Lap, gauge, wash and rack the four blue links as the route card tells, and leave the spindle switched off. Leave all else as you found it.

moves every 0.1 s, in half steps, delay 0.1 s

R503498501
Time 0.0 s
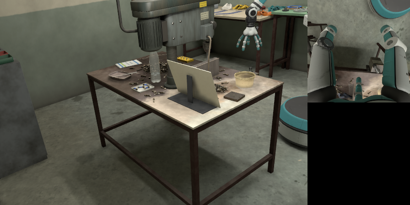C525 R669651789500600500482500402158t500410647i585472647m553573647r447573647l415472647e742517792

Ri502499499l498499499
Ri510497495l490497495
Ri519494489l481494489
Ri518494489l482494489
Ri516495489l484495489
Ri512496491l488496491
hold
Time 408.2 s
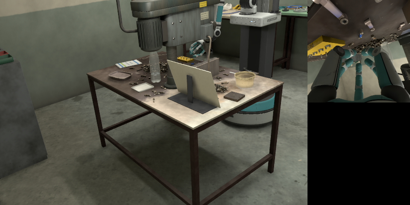C525 R563663812422555470462420453032t500476646i523492647m514520646r486519646l477492647e636531850

hold
hold
hold
hold
hold
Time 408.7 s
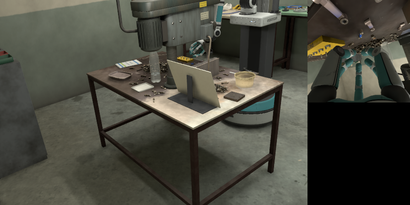C525 R563663812422555470462420453032t500476646i523492647m514520646r486519646l477492647e636531850

hold
hold
hold
hold
hold
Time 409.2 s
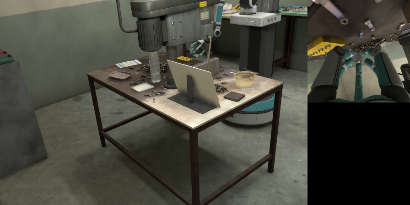C525 R563663812422555470462420453032t500476646i523492647m515520646r486519646l477492647e636531850

hold
hold
hold
hold
hold
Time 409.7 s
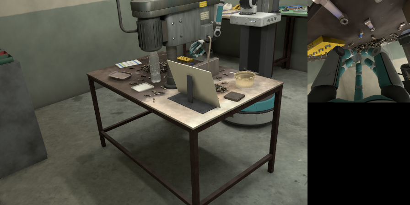C525 R563663812422555470462420453032t500476646i523492647m514520646r486519646l477492647e636531850

hold
hold
hold
hold
hold
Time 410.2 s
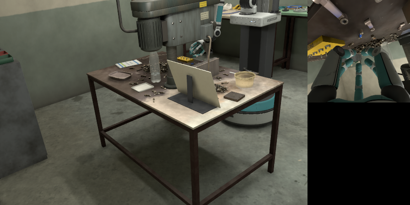C525 R563663812422555470462420453032t500476646i523492647m515520646r486519646l477492647e636531850

hold
hold
hold
hold
hold
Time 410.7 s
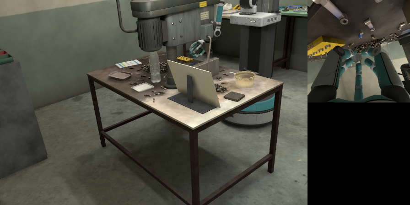C525 R563663812422555470462420453032t500476646i523492647m514520646r486519646l477492647e636531850

hold
hold
hold
hold
hold
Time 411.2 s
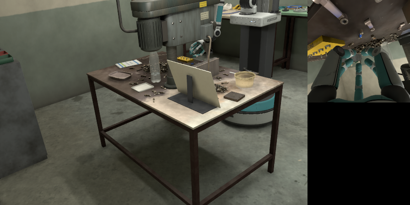C525 R563663812422555470462420453032t500476646i523492647m514520646r486519646l477492647e636531850

hold
hold
hold
hold
hold
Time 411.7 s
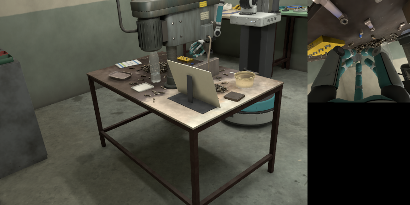C525 R563663812422555470462420453032t500476646i523492647m514520646r486519646l477492647e636531850

hold
hold
hold
hold
hold
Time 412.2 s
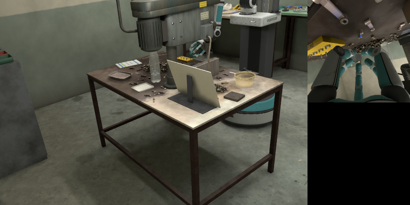C525 R563663812422555470462420453032t500476646i523492647m515520646r486519646l477492647e636531850

hold
hold
hold
hold
hold
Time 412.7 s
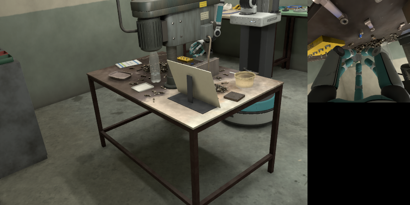C525 R563663812422555470462420453032t500476646i523492647m515520646r486519646l477492647e636531850

hold
hold
hold
hold
hold
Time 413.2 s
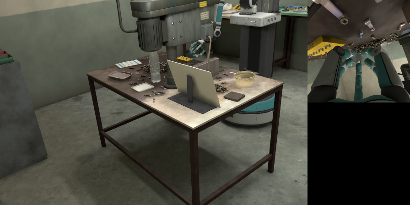C525 R563663812422555470462420453032t500476646i523492647m515520646r486519646l477492647e636531850

hold
hold
hold
hold
hold
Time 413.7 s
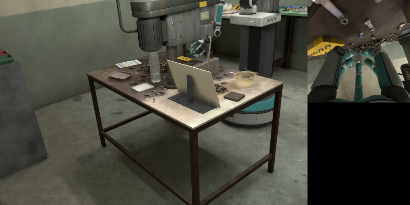C525 R563663812422555470462420453032t500476646i523492647m514520646r486519646l477492647e636531850

hold
hold
hold
hold
hold
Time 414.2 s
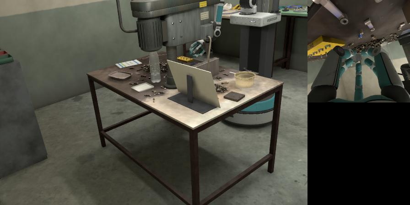C525 R563663812422555470462420453032t500476646i523492647m515520646r486519646l477492647e636531850

hold
hold
hold
hold
hold
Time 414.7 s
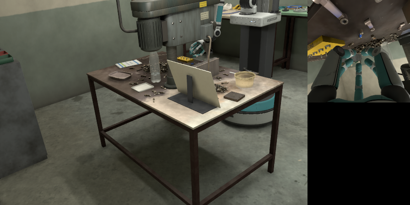C525 R563663812422555470462420453032t500476646i523492647m514520646r486519646l477492647e636531850

hold
hold
hold
hold
hold
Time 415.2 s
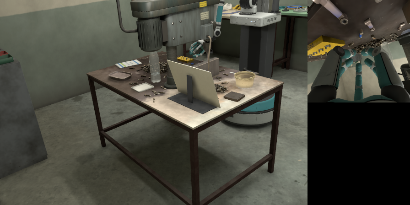C525 R563663812422555470462420453032t500476646i523492647m515520646r486519646l477492647e636531850

hold
hold
hold
hold
hold
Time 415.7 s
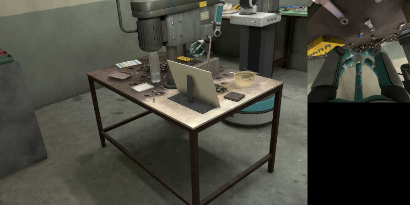C525 R563663812422555470462420453032t500476646i523492647m514520646r486519646l477492647e636531850

hold
hold
R501490502
R503478503
R510466509
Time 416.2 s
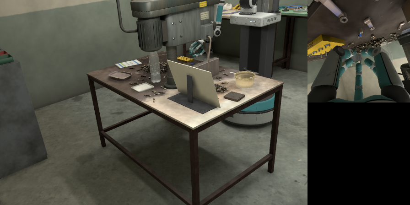C525 R563661812422555470462420453032t500476646i523492647m515520646r486519646l477492647e637530850

R516458516
R518462515
R515472512
R509486508
hold
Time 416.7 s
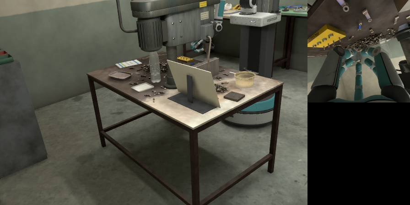C525 R567653815422555470462420453032t500476646i523492647m514520646r486519646l477492647e642522854

hold
hold
hold
hold
hold
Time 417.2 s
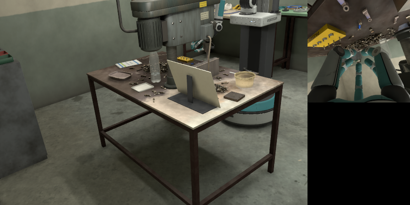C525 R567653815422555470462420453032t500476646i523492647m514520646r486519646l477492647e642522854

Rt500497501i505499502m502503501r498503501l495499502
Rt500481505i527492506m511515505r488516505l474492506
Rt500461506i550484504m523532505r476533505l448483503
Rt500449501i569477491m528539502r470541502l423475485
Rt500453495i558481483m528539496r473537496
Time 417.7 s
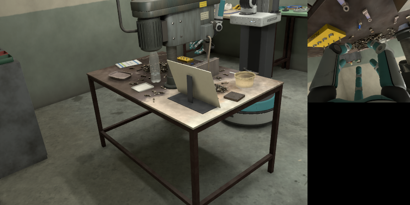C525 R567653815422555470462420453085t500448653i557482653m529540652r471540652l443481653e642522854

Rt500472494i537488482m519526494r481526494
Rt500486496i518494488l487496491
Ri512496491l490497492
Ri508497493r499502499
Rt500500499i505498495
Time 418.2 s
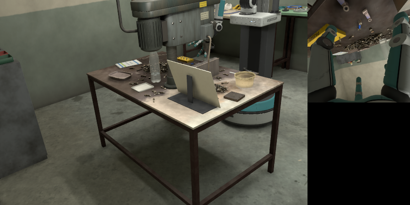C525 R567653815422555470462420453158t500410647i607465634m552572647r447572647l392465634e642522854

Rt500501500i503499497
hold
hold
hold
hold
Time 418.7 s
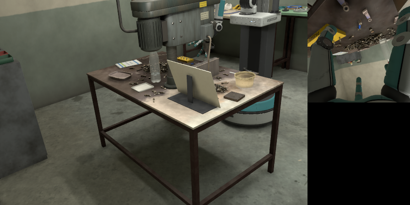C525 R567653815422555470462420453158t500410646i613463629m553572646r447573647l387464629e642522854

hold
hold
hold
R499498503499500498500t500504500m498497500r502497500
R496502499500498494500t500507500m496494500r504494500
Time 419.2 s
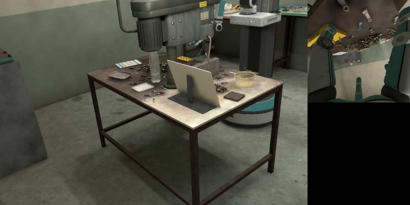C525 R567653815422555470462421453158t500410646i613463629m553572646r447573647l387464629e642522854

R494506496501498491500t500510500m494492500r505492500
R492508494502496489500t500510500m494492500r506492500
R491508492504496486500t500509500m494492500r506492500
R491508492503496484500t500507500m494492500r506491500
R491508492504496486500t500505500m493491500r506491500
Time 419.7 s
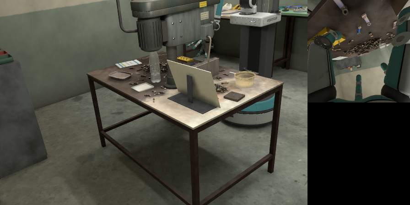C525 R566655813428563469456425450137t500424647i613463629m545562647r455562647l387464629e641522856

R492508494506496485500t500505500m493491500r507491500
R492508494506494485500t500506500m493491500r507491500
R492506494506494485500t500507500m493491500r507491500
R492506496506496485500t500508500m493490500r507491500
R494504496506496485500t500508500m493490500r507490500
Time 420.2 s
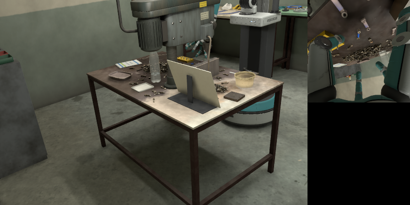C525 R563658811440574470448436444105t500434647i613463629m534547647r466547647l387464629e640522857

R495504498506494485500t500508500m493490500r507490500
R496504499506494485500t500508500m493490500r507490500
R494504500506496485500t500509500m493490500r507490500
R494502500506496485500t500510500m493490500r507490500
R496502499506494487500t500511500m493491500r507490500
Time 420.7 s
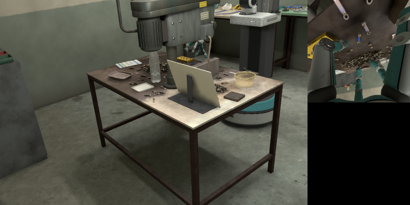C525 R562660810452583472443446439076t500446647i613463629m525534647r475534647l387464629e638523858

R496504499506494487500t500511500m493491500r507491500
R497508497507494485500t500511500m493490500r507491500
R498512494507494485500t500511500m493490500r507490500
R497514492508494487500t500511500m497495500r504495500
R497514492508492487500t500511499m497495499r504495499
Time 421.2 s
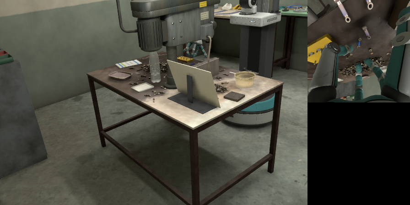C525 R561663808466591476439459431039t500465647i613463629m514519647r486520647l387464629e636526858

R497514492508492487500t500511499m498497499r503496499
R496512493508494487500t500511500
R496512495510494486500t500502499i499500501m497497498r502497498
R496510495511494488500t500508495i496502504m493491495r506491495l502501502
R495510498509494489500t500502500i500500501m500500501r500500501l500500499
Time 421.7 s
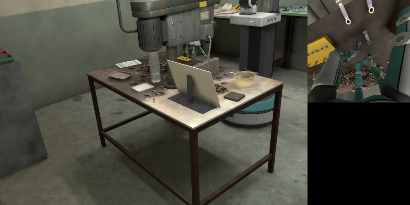C525 R560668806480596483440474424022t500478646i613463629m510515646r490514646l387464629e632532855

R495508498509494489500t500501500m501500500r499500500l500500499
R493506498511494488500t500506498i497501502m498496498r503496498l502500501
R493506498511494488500t500498501i500500499m502502501r498502501l498499499
R491506499509494490500m501502501r499502501
R492504501509496490500t500502499i503499497m499499499r501499499l502501502
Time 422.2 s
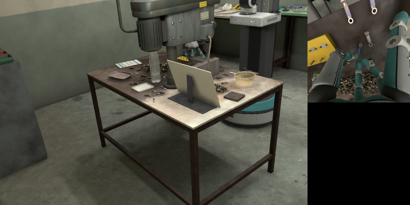C525 R559670806492599491442488419015t500482644i608465634m509512645r491511645l388464630e629539853

R490504501509496490500t500510495i499500500m494493496r505493496l506502505
R490502501509496490500i497501503m494492495r506493495l506502505
R494502500506498494500i496501504m496495497r503496497l506502505
R496500501503498497500t500493505i505499496m504507504r496507504l495498496
Ri504499496l494498495
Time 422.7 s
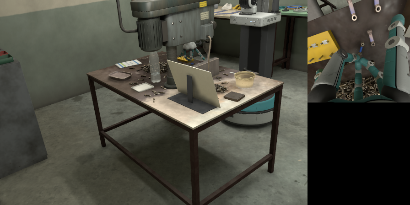C525 R557672805499600499445499417003t500490641i604466637m506507642r493507642l394466635e626547850

hold
Rt500497502i505498495
Ri506498495
hold
hold
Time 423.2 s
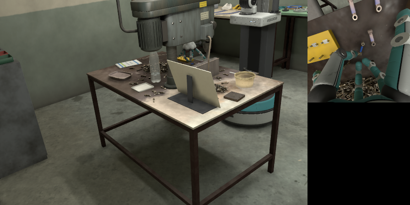C525 R556672806500600499445499417020t500481647i612464630m510514646r490514646l387463629e625548850

hold
hold
hold
hold
R501500497497480499500
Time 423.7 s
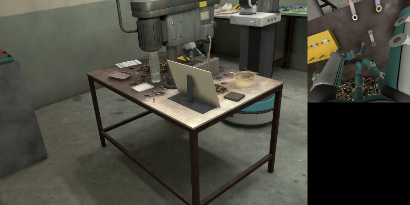C525 R556672806500600499445499417020t500481647i613463629m510514646r490514646l387463629e625548850

R501500491494458500500
R504502486488438502500
R505504484484424503500
R504508486485432505500
R502512489489448504500
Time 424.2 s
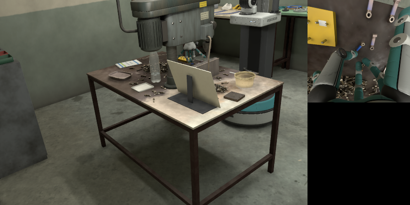C525 R557673802501600492486492401020t500481647i613463629m510514646r490514646l387463629e625548851

R502512493494470502500
R499512498
R499506498
R503506497
R504504492
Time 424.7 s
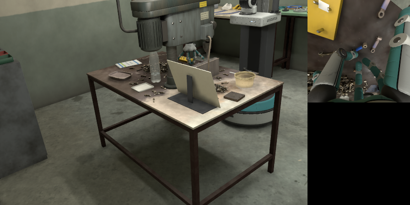C525 R557675800501599487511487402019t500483646i613463629m510514646r490514646l387463629e624550851

R504504492
R504502492t500496502
R504498492498500501500
R502490493t500496502
R501482496500502500500t500497501
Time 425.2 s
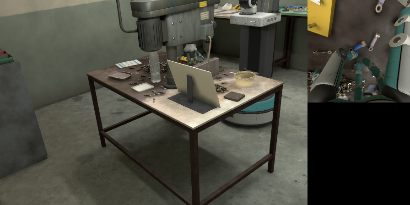C525 R558676797501599486511486402020t500482647i613463629m510514646r490514646l387463629e624551850

R501478502504514499500t500499500
R499476511508532497500t500501499
R498482520509556497500
R498494526513574495500
R499500528513572495500t500501500
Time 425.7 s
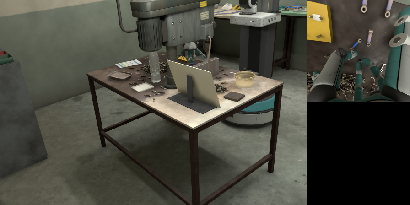C525 R557671799500600492479492402020t500481647i613463629m510514646r490514646l387463629e626548850

R499500522512558498500
R498498513508536499500
R500498506503514501500
hold
R501498502500500500500
